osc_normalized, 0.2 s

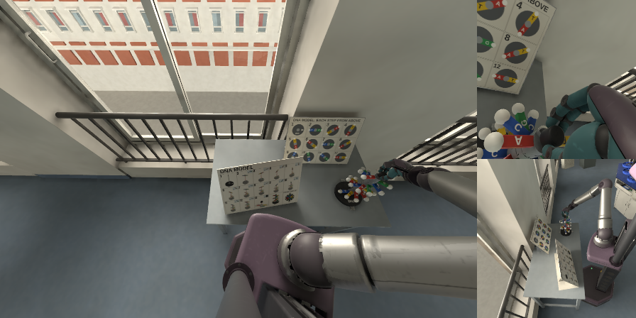R 517 -319 274, 4 -3 -100, 99 -15 4, 19, tips 14 31 124, 24 65 125, 6 64 125, -10 43 56, -22 41 51. Base. Camera 5 176 922, 48 18 -86, 36 -93 0

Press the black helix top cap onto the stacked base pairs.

[0.002, -0.001, 0.023, 0.000, 0.000, 0.000, 0.91, 0.001, -0.008, 0.001, 0.000, 0.011, -0.001, 0.000, 0.009, 0.000, 0.001, -0.007, 0.017, 0.003, -0.001, 0.017, 0.000, 0.000, 0.000]
